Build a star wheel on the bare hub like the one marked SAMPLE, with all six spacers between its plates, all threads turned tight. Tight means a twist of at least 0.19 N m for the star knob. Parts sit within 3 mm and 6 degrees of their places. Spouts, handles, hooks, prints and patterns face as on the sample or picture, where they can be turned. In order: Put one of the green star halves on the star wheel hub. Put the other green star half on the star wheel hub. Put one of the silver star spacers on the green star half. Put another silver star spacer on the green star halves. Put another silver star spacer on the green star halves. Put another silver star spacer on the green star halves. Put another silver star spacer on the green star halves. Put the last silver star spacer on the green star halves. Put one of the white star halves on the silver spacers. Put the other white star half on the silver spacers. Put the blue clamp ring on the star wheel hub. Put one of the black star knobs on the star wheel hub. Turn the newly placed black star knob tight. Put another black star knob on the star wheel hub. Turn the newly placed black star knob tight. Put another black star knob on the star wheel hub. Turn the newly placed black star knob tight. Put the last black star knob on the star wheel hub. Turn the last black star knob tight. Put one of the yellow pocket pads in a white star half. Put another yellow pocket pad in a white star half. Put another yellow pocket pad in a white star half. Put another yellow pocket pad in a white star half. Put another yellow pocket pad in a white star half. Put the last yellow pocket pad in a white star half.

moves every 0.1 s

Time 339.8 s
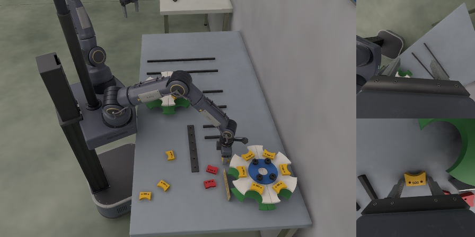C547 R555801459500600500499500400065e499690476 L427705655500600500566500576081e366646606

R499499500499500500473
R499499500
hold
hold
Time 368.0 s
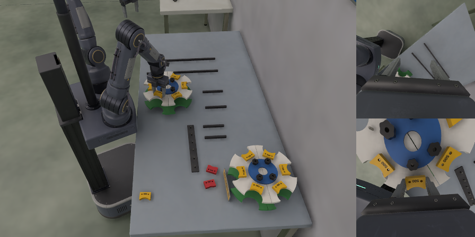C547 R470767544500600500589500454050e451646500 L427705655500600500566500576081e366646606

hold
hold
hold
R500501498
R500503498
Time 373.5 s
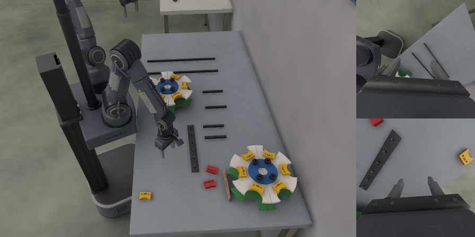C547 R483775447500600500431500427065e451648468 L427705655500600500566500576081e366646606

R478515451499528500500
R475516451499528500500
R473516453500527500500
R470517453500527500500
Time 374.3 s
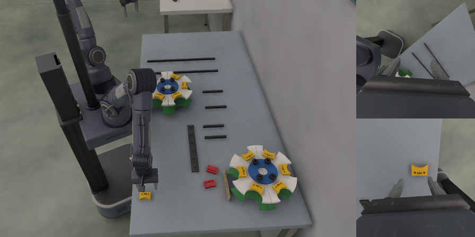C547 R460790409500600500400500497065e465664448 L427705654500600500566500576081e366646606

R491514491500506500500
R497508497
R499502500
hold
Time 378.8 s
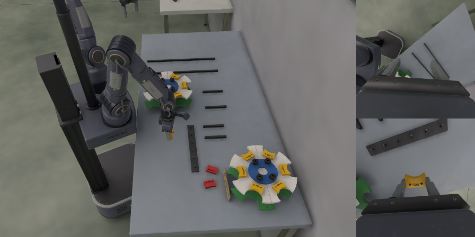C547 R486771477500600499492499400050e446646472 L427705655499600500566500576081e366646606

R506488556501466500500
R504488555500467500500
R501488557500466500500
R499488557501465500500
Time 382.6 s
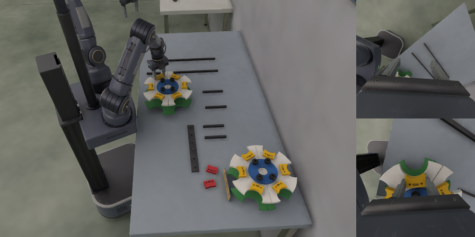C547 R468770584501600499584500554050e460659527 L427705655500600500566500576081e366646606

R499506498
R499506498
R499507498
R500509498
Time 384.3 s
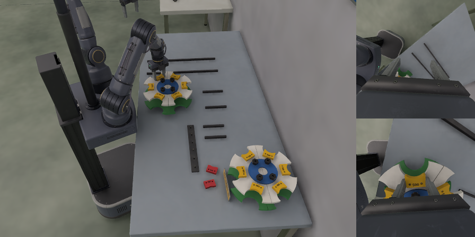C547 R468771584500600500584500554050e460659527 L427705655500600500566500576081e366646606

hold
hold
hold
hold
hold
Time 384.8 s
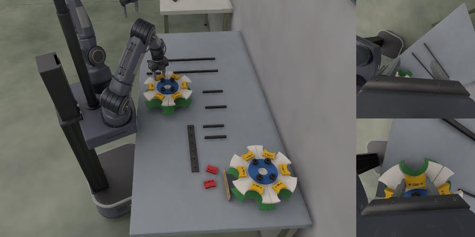C547 R468771584501600500584500554052e460659527 L427705655500600500566500576081e366646606

hold
R499500498
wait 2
R500499499
hold
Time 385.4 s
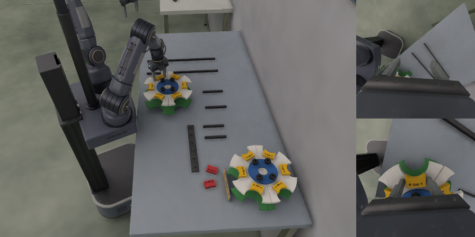C547 R468771584501600500584499554061e460659527 L427705655500600500566500576081e366646606

hold
R499489499
R500476498500500500540
R504460492500500500540
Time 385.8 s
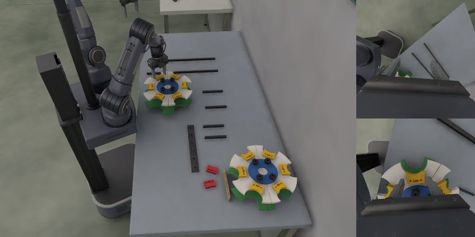C547 R469764583501600499584499554061e459657524 L427705655500600500566500576081e366646606

R508447486500500501540
R511440481500500501540
R513440479500500500538
R512444480
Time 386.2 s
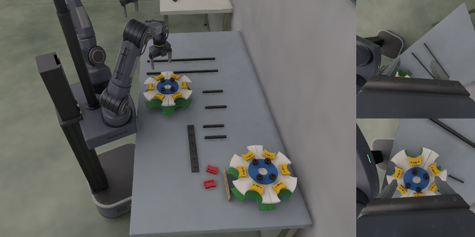C547 R474738576500600500584499554108e456649508 L427705655500600500566500576081e366646606

R511453482
R508469486
R504486491
R502496496
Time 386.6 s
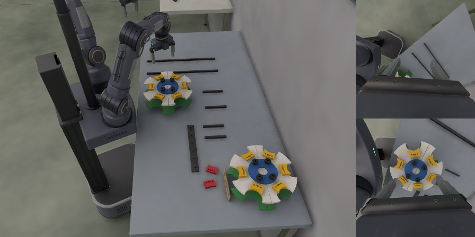C547 R477727571500600500584500554110e454647499 L427705655500600500566500576081e366646606

R500499498
hold
hold
hold
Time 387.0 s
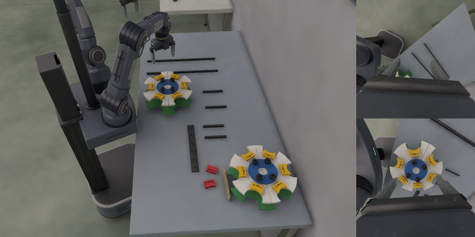C547 R477727571500600500584500554110e454647499 L427705655500600500566500576081e366646606

hold
hold
hold
hold
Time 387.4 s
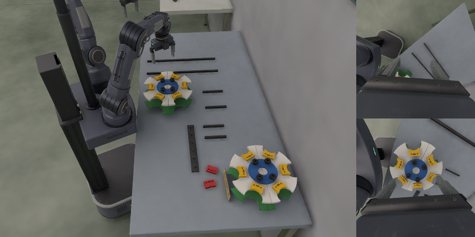C547 R477727571500600500584500554110e454647499 L427705655500600500566500576081e366646606

done
